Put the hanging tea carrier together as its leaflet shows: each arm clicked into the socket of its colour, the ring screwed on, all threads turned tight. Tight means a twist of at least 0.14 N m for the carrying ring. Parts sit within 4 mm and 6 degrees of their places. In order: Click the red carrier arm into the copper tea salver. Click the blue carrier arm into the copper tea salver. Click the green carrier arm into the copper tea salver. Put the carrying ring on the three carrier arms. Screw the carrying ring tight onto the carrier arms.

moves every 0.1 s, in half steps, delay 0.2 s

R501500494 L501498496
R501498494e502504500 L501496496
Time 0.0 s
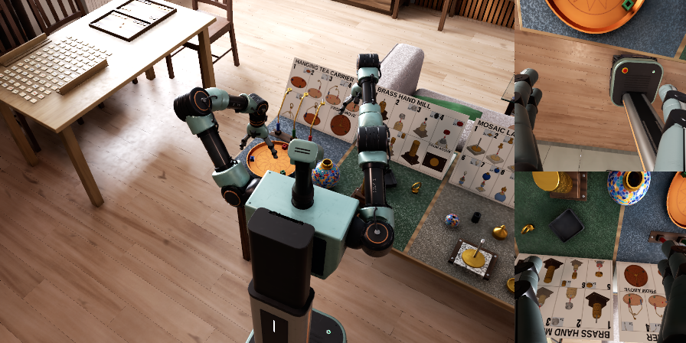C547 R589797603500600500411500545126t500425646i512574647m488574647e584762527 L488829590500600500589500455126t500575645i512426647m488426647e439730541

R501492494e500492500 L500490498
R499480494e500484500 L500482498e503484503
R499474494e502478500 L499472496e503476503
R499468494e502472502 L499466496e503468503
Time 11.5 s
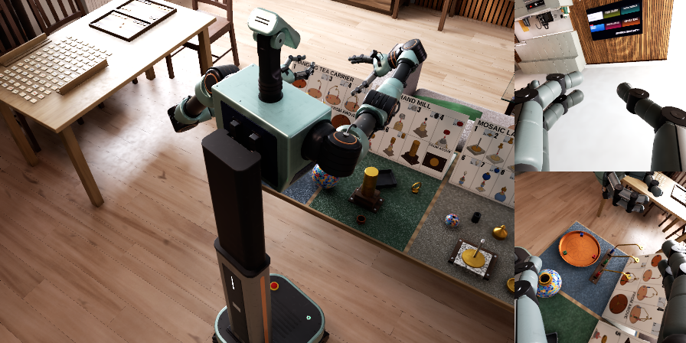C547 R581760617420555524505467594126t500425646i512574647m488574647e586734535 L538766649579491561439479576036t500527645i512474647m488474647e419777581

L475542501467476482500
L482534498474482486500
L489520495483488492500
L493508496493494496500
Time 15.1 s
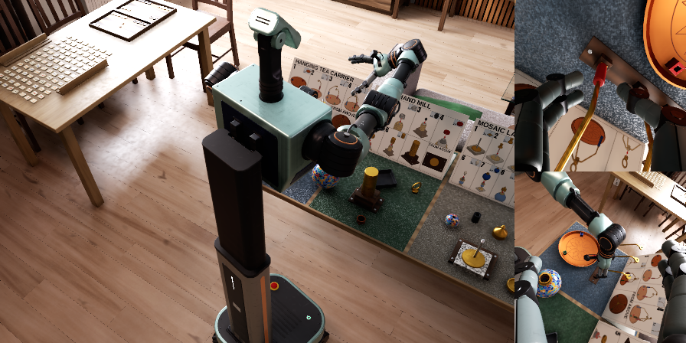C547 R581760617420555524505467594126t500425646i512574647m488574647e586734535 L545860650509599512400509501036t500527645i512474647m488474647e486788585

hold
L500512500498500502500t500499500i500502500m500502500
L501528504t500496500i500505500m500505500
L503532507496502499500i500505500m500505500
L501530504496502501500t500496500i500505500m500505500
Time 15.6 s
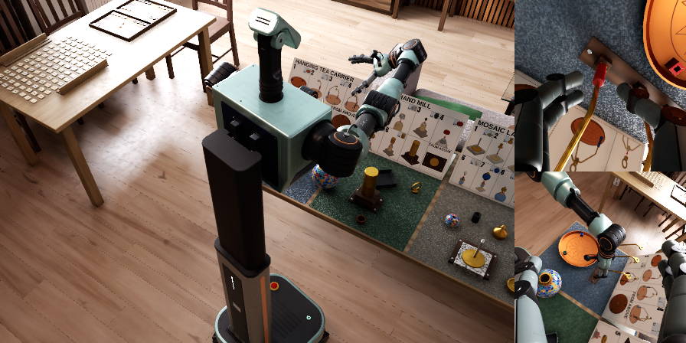C547 R581760617420555524505467594126t500425646i512574647m488574647e586734535 L545861650509599511400509501036t500527645i512474647m488474647e487787586

L500524502t500496500i500505500m500505500
L500514498498502500500t500496500i500505500m500505500
L498504498t500496500i500505500m500505500
Lt500496500i500505500m500505500
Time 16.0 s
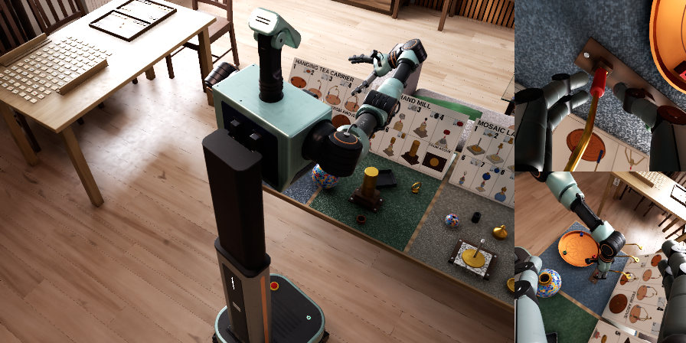C547 R581760617420555524505467594126t500425646i512574647m488574647e586734535 L546869652508599508400508501025t500522645i512480647m488480647e491784590

Lt500496500i500505500m500505500
Lt500496500i500505500m500505500
Lt500496501i500505500m500505500
Lt500496501i500505500m500506500
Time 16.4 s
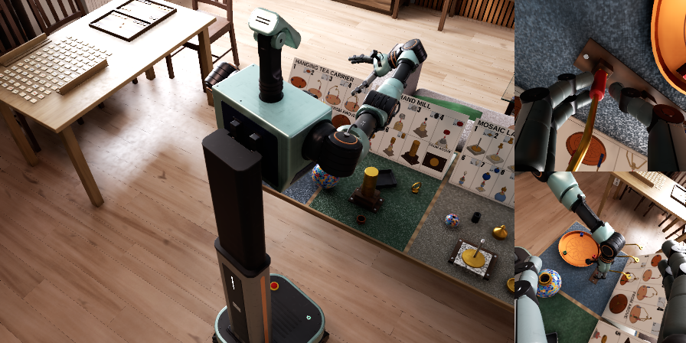C547 R581760617420555524505467594126t500425646i512574647m488574647e586734535 L546869652508599507400508502015t500517645i512486647m488485647e491783591

Lt500501500i500505500m500501500
Li500505500
L499498496t500495498i500502499m500505498
Lt500488496i500506497m500510496
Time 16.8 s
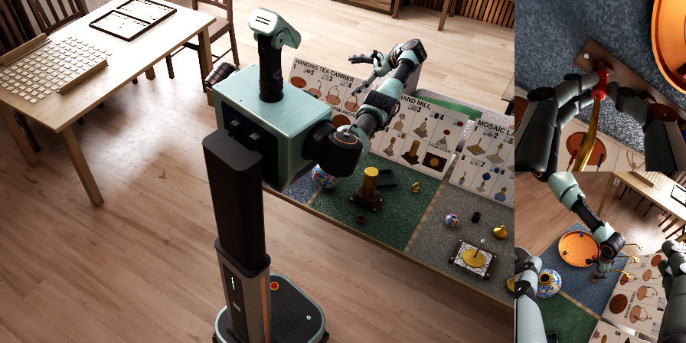C547 R581760617420555524505467594126t500425646i512574647m488574647e586734535 L546869652508599507400508502008t500515646i512491647m488488648e491783591

Lt500485495i500508496m500512496
Li500508496m500512495
hold
Li500506497m500514494
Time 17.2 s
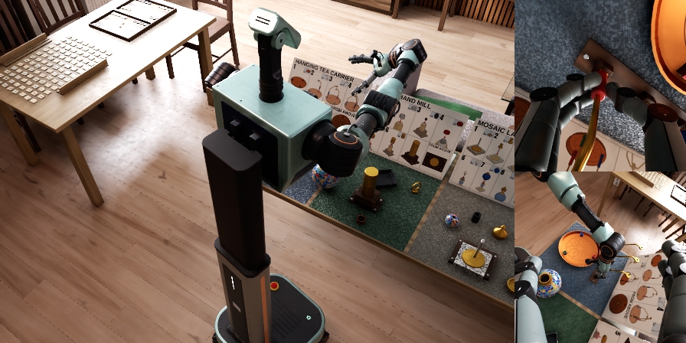C547 R581760617420555524505467594126t500425646i512574647m488574647e586734535 L546870651508599507400508502004t500513645i512493646m488489647e491783591

L499488496i500505498
L501474496
L497458497500490500500
L492446498500474500500
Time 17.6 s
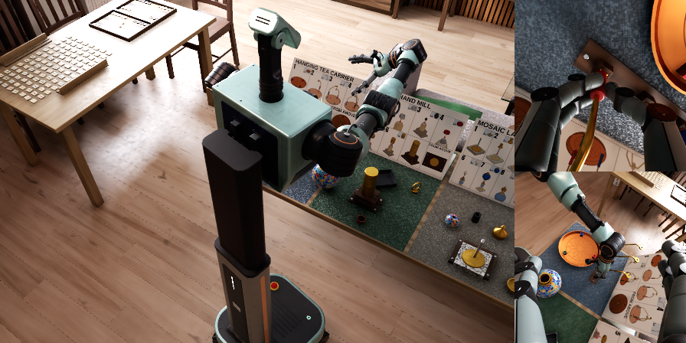C547 R581760617420555524505467594126t500425646i512574647m488574647e586734535 L546869651508599507400508502003t500512645i512495645m488489647e491783590

L484450496498452500500t500487494m500515493
L476458497496424499500t500486493i500507497m500516493
L470472495494408501500t500484492i500508496m500518492
L470478497494402501500
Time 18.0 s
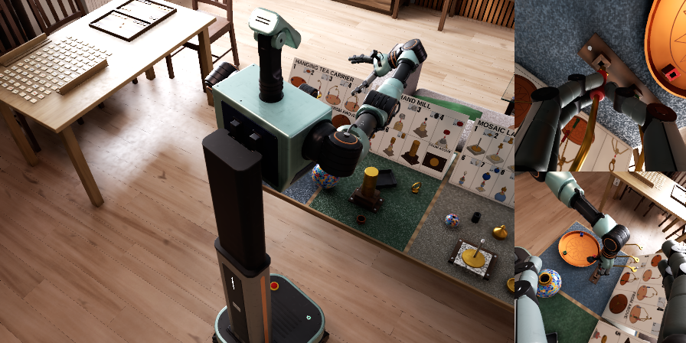C547 R581760617420555524505467594126t500425646i512574647m488574647e586734535 L544859651507599508402509482003t500512645i512495645m488489647e487786588

L470484497494400501500
L470490497493400503500i500507497
L470492497493398503500
L470496497495400503500
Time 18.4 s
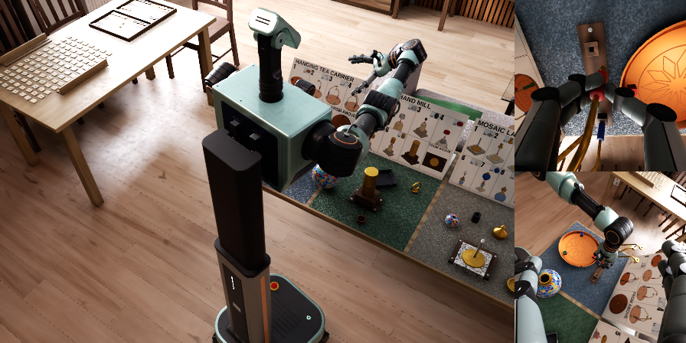C547 R581760617420555524505467594126t500425646i512574647m488574647e586734535 L538855651501600507437506422002t500511645i512495645m488489647e483787588

L470498497495402505500
L470500497494402507500
L472502498498400510500
L470504497499400512500
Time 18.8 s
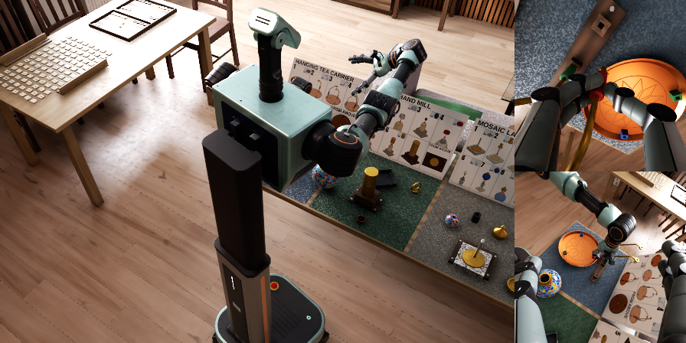C547 R581760617420555524505467594126t500425646i512574647m488574647e586734535 L531854651495600501508501400002t500511645i512495645m488489647e481786590

L468504497501400513500
L468506497501400513500
L468508495503404513500
L470508495508412512500
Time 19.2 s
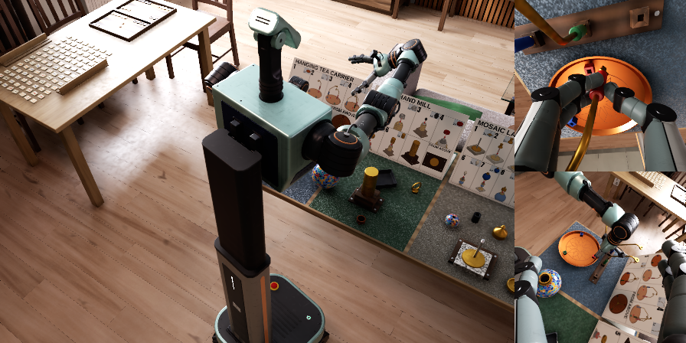C547 R581760617420555524505467594126t500425646i512574647m488574647e586734535 L524856651490599494573503432002t500511645i512495645m488489647e480785593

L475514494506430510500i500506498m500519491
L485518494505456507500
L493514496503478505500
L497504495502492500500
